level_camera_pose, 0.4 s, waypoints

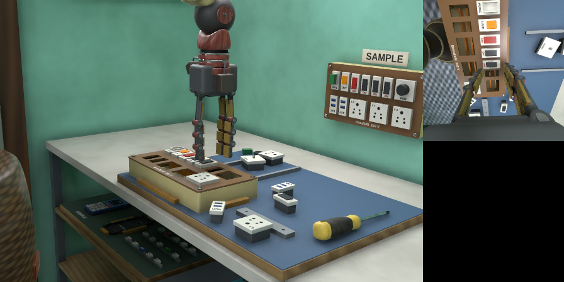R 7 275 1005, 0 100 0, 80 0 60, 52. Camera 380, 1 25 97, 100 -2 0
R502569501500600500580500560052

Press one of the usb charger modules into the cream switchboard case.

R538571487501600500578499562055
